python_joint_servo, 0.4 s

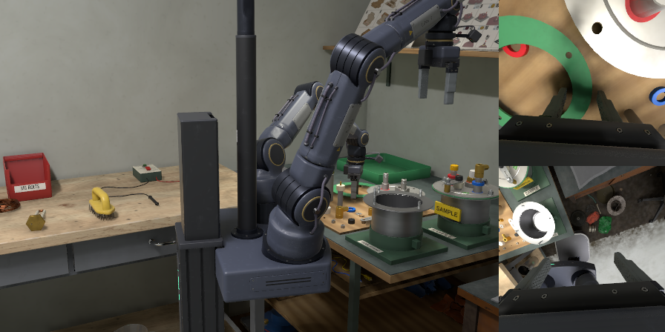R joints -18 17 16 59 -23 114 26, 413 -161 495, 0 0 -100, 0 -100 0, 110. L joints 34 50 -3 64 -17 56 -56, 505 529 33, 0 0 -100, -49 -87 0, 52. Torso joints 567. Base. Camera -293 -1360 655, 19 95 -25, 98 -20 -1
right.servo_j([-0.310, 0.293, 0.274, 1.037, -0.407, 1.990, 0.445])
right.gripper.move(0.110)
left.servo_j([0.586, 0.869, -0.059, 1.118, -0.290, 0.970, -0.985])
left.gripper.move(0.052)
torso.move(0.567)
base.move(0.000, 0.000, 0.000)

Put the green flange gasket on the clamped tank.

left.servo_j([0.583, 0.863, -0.061, 1.130, -0.295, 0.958, -0.985])
left.gripper.move(0.012)
